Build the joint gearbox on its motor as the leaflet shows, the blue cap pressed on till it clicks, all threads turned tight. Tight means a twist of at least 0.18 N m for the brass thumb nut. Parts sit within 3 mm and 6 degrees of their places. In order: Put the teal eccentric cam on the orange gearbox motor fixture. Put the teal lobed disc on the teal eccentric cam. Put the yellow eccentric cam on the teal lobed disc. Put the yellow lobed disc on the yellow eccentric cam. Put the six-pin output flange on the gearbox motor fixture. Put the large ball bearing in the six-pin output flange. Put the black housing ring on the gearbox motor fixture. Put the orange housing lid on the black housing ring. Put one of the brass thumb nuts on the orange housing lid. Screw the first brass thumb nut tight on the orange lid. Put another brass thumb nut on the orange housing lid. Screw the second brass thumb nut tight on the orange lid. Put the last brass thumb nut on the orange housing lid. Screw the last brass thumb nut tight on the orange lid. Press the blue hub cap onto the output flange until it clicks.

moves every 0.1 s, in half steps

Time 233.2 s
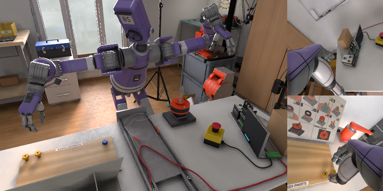C530 R381632416501600501471501404033t514523624i524571625m507571625r490541566e370608509 L602591527500600500431500573096t515512623i521394624m504394625r487393622e607595593

R402550455498506501500
R425578465498504501500
R453596475
R477592487
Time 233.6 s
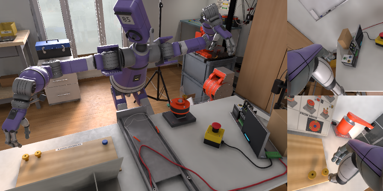C530 R367649410500600501469501405033t514523624i524571625m507571625r490541566e371607507 L602591527500600500431500573096t515512623i521394624m504394625r487393622e607595593

R492580493
R499558496
R502538499
R502522499
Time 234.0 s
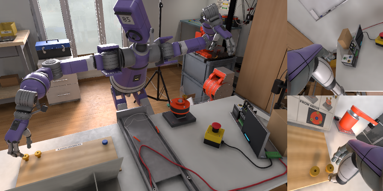C530 R366660409500600500469500405033t514523624i524571625m507571625r490541566e371608508 L602591527500600500431500573096t515512623i521394624m504394625r487393622e607595593

hold
hold
hold
R499506493
R499512486
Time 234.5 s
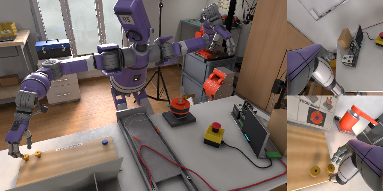C530 R366660409500600500469500405033t514523624i524571625m507571625r490541566e371608507 L602591527500600500431500573096t515512623i521394624m504394625r487393622e607595593

R499518488
R499518496
R500516500
R500514500
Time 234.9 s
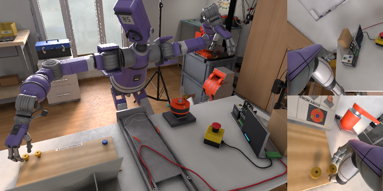C530 R366664407500600500469500405033t514523624i524571625m507571625r490541566e372608505 L602591527500600500431500573096t515512623i521394624m504394625r487393622e607595593

R500512500
hold
hold
hold
Rt501504500i500496500m500495500
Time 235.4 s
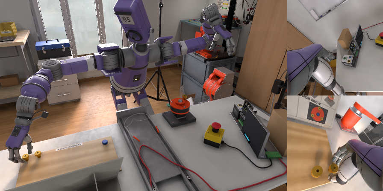C530 R366666407500600500469500405033t514523624i524571625m507571625r490541566e372608505 L602591527500600500431500573096t515512623i521394624m504394625r487393622e607595593

hold
Ri500496500m500495500
Rt500503500i500496500m500495500
Ri500496500m500495500
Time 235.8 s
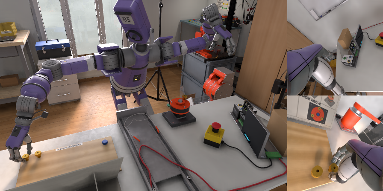C530 R366665407500600500469500405024t515527624i524567625m507565625r490541566e372608505 L602591527500600500431500573096t515512623i521394624m504394625r487393622e607595593

Rt500503500i500496500m500495500
Rt500498500i500495500m499500499
Ri500495500m499501499
R500502500t500502500i499500500m500497499
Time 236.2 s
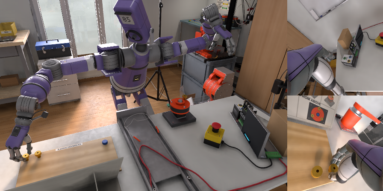C530 R366665407500600500469500405022t515526624i524562626m506564625r490541566e372608505 L602591527500600500431500573096t515512623i521394624m504394625r487393622e607595593

Rt501509498i499500499m500495499r500500499
Rr500500497
Ri500498499
Ri500497499m500495498r500500497
